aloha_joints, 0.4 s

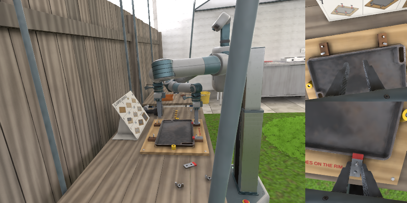R joints 64 1 -105 130 -119 96 131, 253 58 830, 0 0 -100, 1 -100 0, 27. L joints 94 40 -107 121 85 -76 -99, 505 177 935, 0 -1 -100, 0 -100 1, 38. Torso joints 750. Base. Camera 299 1376 1372, 20 -94 -27, -98 -18 -8
[1.640, 0.705, -1.869, 2.114, 1.479, -1.322, -1.728, 0.30, 1.117, 0.012, -1.830, 2.277, -2.084, 1.680, 2.283, 0.21, 0.750, 0.000, 0.000, 0.000]

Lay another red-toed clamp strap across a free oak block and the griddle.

[1.626, 0.921, -1.901, 2.247, 1.413, -1.322, -1.680, 0.50, 1.118, 0.013, -1.828, 2.278, -2.080, 1.681, 2.283, 0.30, 0.750, 0.000, 0.000, 0.000]
